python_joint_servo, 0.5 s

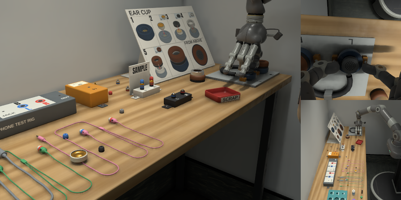R joints 64 62 16 62 -34 71 -154, 456 -577 45, 1 5 -100, 9 100 5, 47, tips 0 -37 158, 30 123 158, 0 34 160, -30 123 158. Torso joints 760. Camera 108 540 326, 55 -76 -34, -81 -59 0
arm.servo_j([1.124, 1.078, 0.277, 1.081, -0.587, 1.232, -2.680])
arm.gripper.move(0.047)
arm.move_thumb(0.000, -0.037, 0.158)
arm.move_index(0.030, 0.123, 0.158)
arm.move_middle(0.000, 0.034, 0.160)
arm.move_ring(-0.030, 0.123, 0.158)
torso.move(0.760)

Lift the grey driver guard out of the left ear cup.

arm.gripper.move(0.031)
arm.move_thumb(0.000, -0.028, 0.158)
arm.move_index(0.030, 0.125, 0.157)
arm.move_middle(0.000, 0.025, 0.160)
arm.move_ring(-0.030, 0.125, 0.157)
